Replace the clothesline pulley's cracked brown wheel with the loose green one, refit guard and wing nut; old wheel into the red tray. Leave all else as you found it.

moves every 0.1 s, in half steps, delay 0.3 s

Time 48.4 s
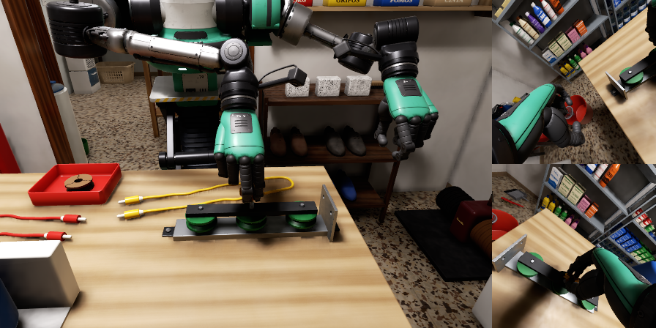C529 R502576360502600502503502400010t516533625i524557626m506558625r490542556l478542551e419516412 L566566376500600500496500600022t517479607i517428608m507456574r490460566l479460559e582538480

R499516502t501511497r500501500
Rt501512496i498493498m500495498
Rt501513496i498492498
Rm500494498
Rt501512496
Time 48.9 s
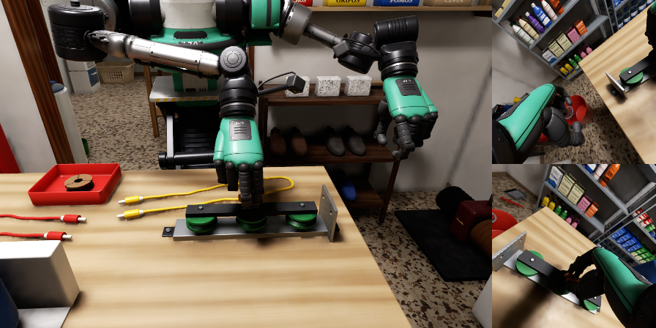C529 R502578360502600501503501400009t516534624i524557625m506558625r490542556l478542551e420517413 L566566376500600500496500600022t517479607i517428608m507456574r490460566l479460559e582538480

hold
R501504503
R501492503499498502500
R500480504498498504500
R500470504
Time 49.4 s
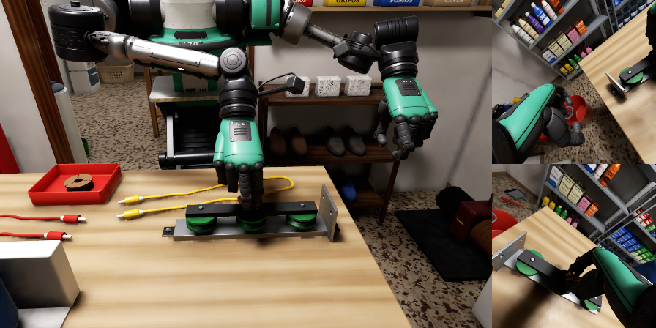C529 R502579360502600501503501400009t516534624i524557626m506559625r490543556l478542551e420518412 L566566376500600500496500600022t517479607i517428608m507456574r490460566l479460559e582538480

R500472504499500502500
R501484503
hold
hold
hold
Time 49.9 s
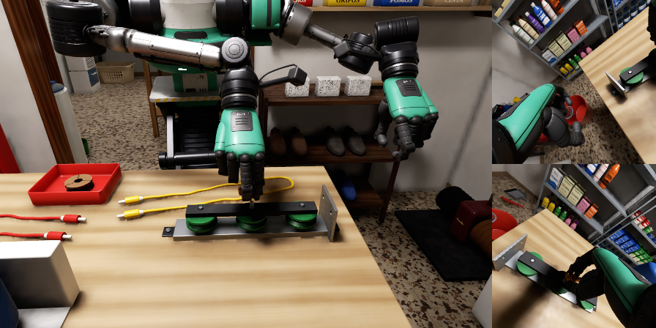C529 R502574360500600500504500400009t515534624i524557626m506559625r490543556l478542551e419515412 L566566376500600500496500600022t517479607i517428608m507456574r490460566l479460559e582538480

R502502501491500505500
R504506500486500507500
R504508502489500506500
R500510500
R498512499497500501500
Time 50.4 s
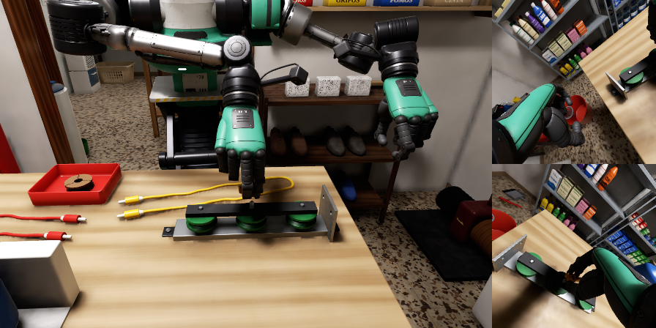C529 R502574360498600497504497400009t515534624i524557626m506559625r490543556l478542551e420515412 L566566376500600500496500600022t517479607i517428608m507456574r490460566l479460559e582538480

R500516500
R499514502
R499514502
R500512500
R500512500
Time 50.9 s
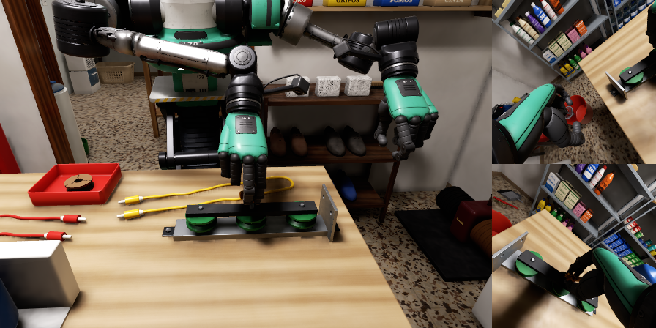C529 R502577360496600493504493400009t515534624i524557626m506559625r490543556l478542551e422516413 L566566376500600500496500600022t517479607i517428608m507456574r490460566l479460559e582538480

R500508500
hold
hold
R498500499t500506499i499496499m500497499
R498498499t500499500i500499500m500499500
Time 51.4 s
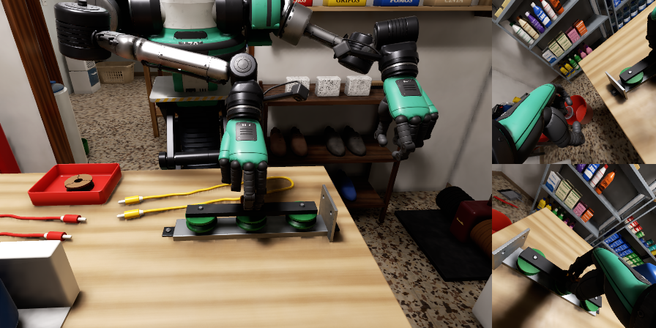C529 R502580360497600493504493400009t515533624i524557626m506558625r490543556l478542551e422517413 L566566376500600500496500600022t517479607i517428608m507456574r490460566l479460559e582538480

Ri500501500m500501500
R500498500503500499500t500499500i500502500m500502500
R505498494509500495500t500499500i500503500m500503500
R511494485514500493500t500498500i500503500m500503500
R523494473t500492499i500511499m500509500r500498503l500499503e532518508
R532496464503500497500t500487499i500515499m500513500r500497504e546524515
R521500455t501489498m500512500r500498506l501498506e544520514
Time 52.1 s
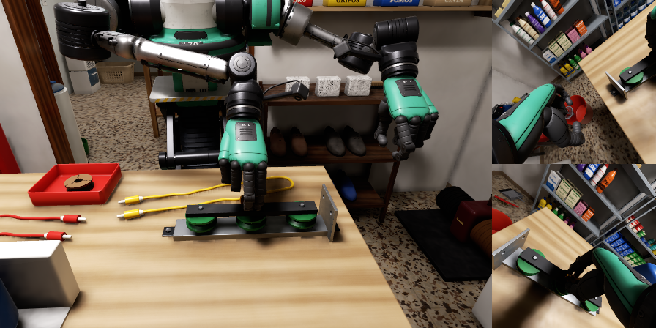C529 R503580360498600495504495400014t515530625i524559626m506560625r490543556l478542551e422517413 L566566376500600500496500600022t517479607i517428608m507456574r490460566l479460559e582538480

R505500452t502493499l500499503
R481500456l500500503
R464500468t501503500r500500502l500500502
R453500487t500506500r500500502
R449502510t495508500r500500502
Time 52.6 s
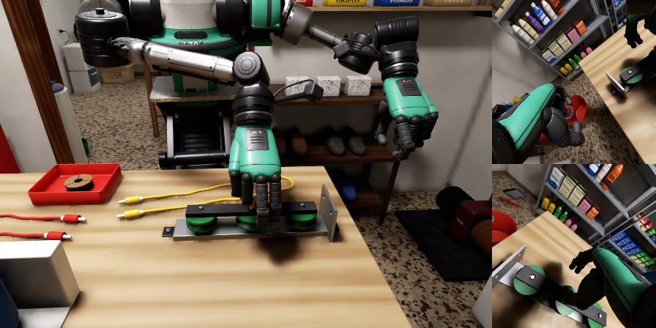C529 R507579351500600500504500400049t515510624i524574625m506574625r490540562l478540556e431521416 L566566376500600500496500600022t517479607i517428608m507456574r490460566l479460559e582538480

R457502531t492507500r500500502l501500501
R475504546t490502500r500500502
R499502550t490499500l501500501
R522502548t494497500
R544500529t497496501l500499501
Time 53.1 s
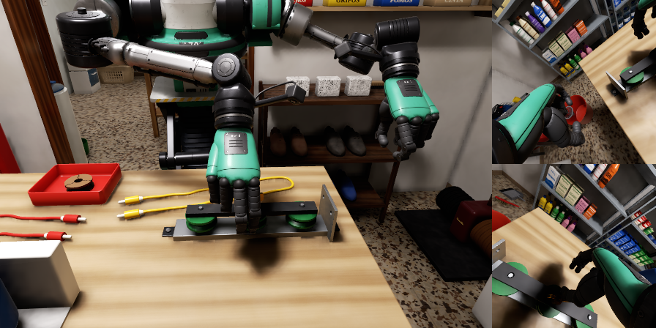C529 R499579349500600499503499400040t521520623i524575625m506574625r490540565l478540558e421520413 L566566376500600500496500600022t517479607i517428608m507456574r490460566l479460559e582538480

R552500506t501496501
R543500478t503496501
R528500462t505498501
R507498452t507500501
R489500453t507504500
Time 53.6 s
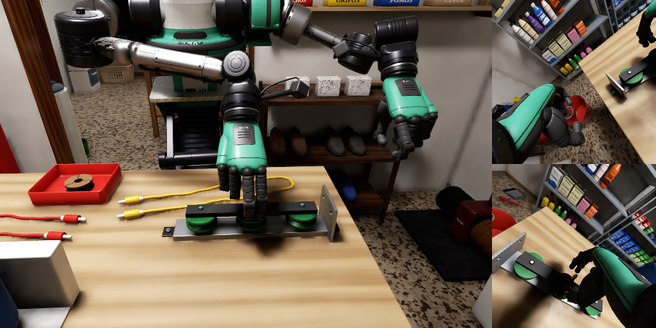C529 R504579357500600500504500400042t508518624i524575625m506574625r490540566l479539560e423520414 L566566376500600500496500600022t517479607i517428608m507456574r490460566l479460559e582538480

R466500464t505507500
R454500481t502509499
R450500503t500508499
R455500526t497506499
R474502543t495503500
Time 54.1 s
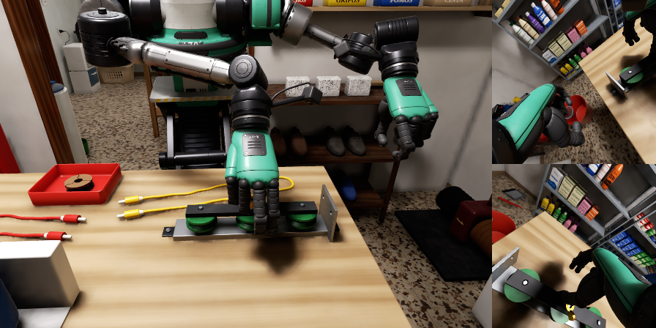C529 R505580348500600500504500400047t517512625i524575625m506574625r490540566l478539560e430521415 L566566376500600500496500600022t517479607i517428608m507456574r490460566l479460559e582538480

R493502549t493499500
R520502547t494496501
R539500535t497495501
R550500510t499494501
R547500484t501495500
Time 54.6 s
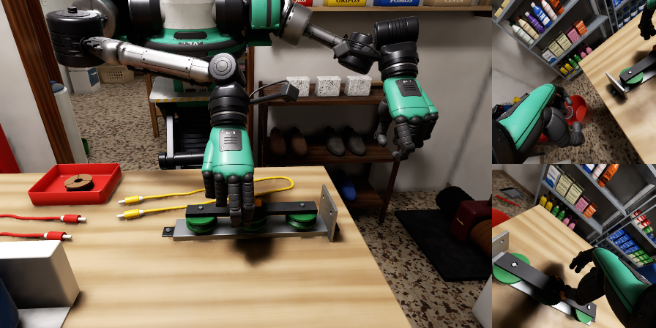C529 R497580354500600499504499400036t516524624i524575625m506574625r490540566l478539560e418520412 L565566376500600500496500600022t517479607i517428608m507456574r490460566l479460559e582538480

R532500464t503496500
R514498456t505499500
R491498454t506502500
R473500459t505505500
R455500477t503507500
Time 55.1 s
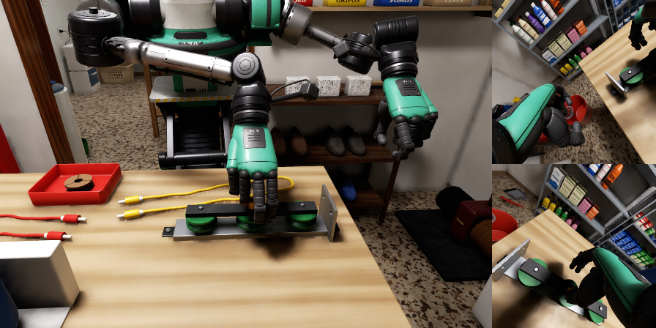C529 R507580355500600500504500400046t510514624i524575625m506574625r490540566l478539560e428520415 L566566376500600500496500600022t517479607i517428608m507456574r490460566l479460559e582538480

R448500498t500508500e441506484
R454500523t497507500
R467502538t494504500
R489504548t493500500
R510504549t494497500
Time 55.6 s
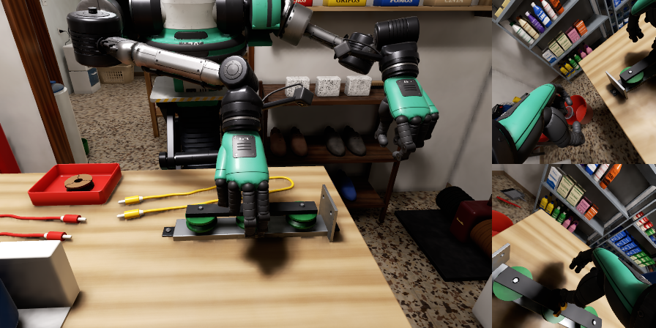C529 R502580348500600500504500400043t521517624i524575625m506574625r490540566l478539560e425520414 L566566376500600500496500600022t517479607i517428608m507456574r490460566l479460559e582538481

R534502536t496495500
R550500516t499494500
R548500491t501494500
R538500471t503495500
R516498455t505498501
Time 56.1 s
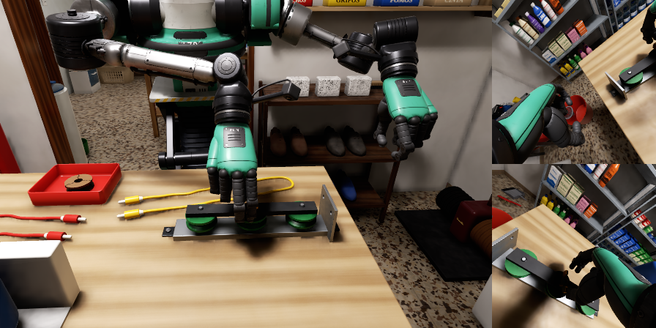C529 R500580357500600499504499400037t512522624i524575625m506574625r490540566l478539560e419521413 L565566376500600500496500600022t517479607i517428608m507456574r490460566l479460559e582538480

R497498450t506501501
R474498457t506504500
R458500472t503507500
R452500495t500509499
R452500518t497508500
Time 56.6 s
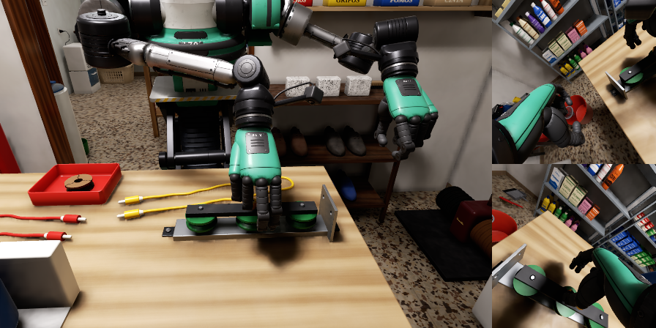C529 R507580351500600500504500400049t514510625i524575625m506574625r490540566l478539560e431521416 L566566376500600500496500600022t517479607i517428608m507456574r490460566l479460559e582538480

R465502537t495506500
R483504547t493501500
R509504548t493497500
R529502542t495495500
R542500524t498494500
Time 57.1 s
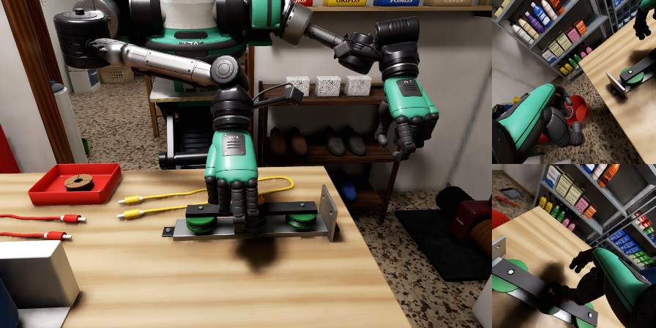C529 R498580350500600499504499400037t520523624i524575625m506574625r490540566l478539560e420521413 L566566376500600500496500600022t517479607i517428608m507456574r490460566l479460559e582538480

R540500503t501494500
R527500484t503495500
R515500476t505496501
R507500475t506499501
R503500479t506502501
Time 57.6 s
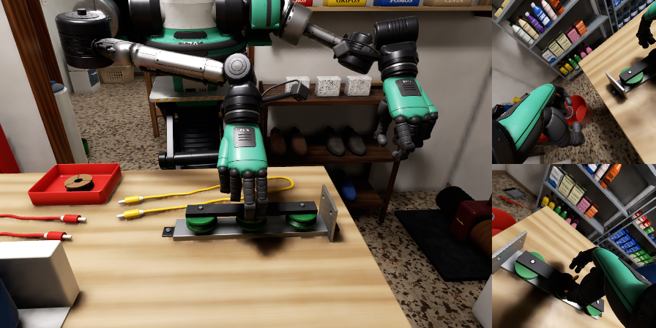C529 R504580357500600500504500400041t510519624i524575625m506574625r490540566l478539560e423521414 L566566376500600500496500600022t517479607i517428608m507456574r490460566l479460559e582538480

R501500487t506506500
Rt506509500
Rt506512500
R500500496t505513499
R500500496t505514499
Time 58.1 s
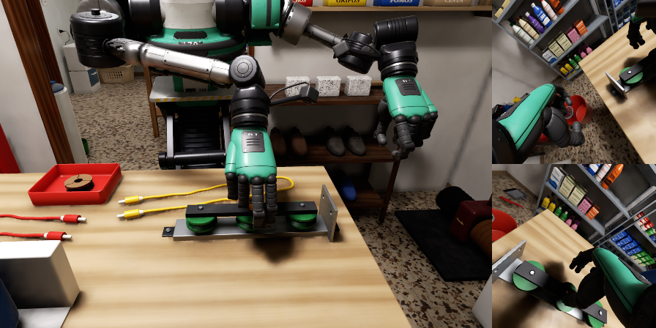C529 R506580353500600500504500400051t513508625i524575625m506574625r490540566l478539560e428521415 L566566376500600500496500600022t517479607i517428608m507456574r490460566l479460559e582538480

Rt504514499
Rt504514499
Rt504515499
Rt504516499
R500500491
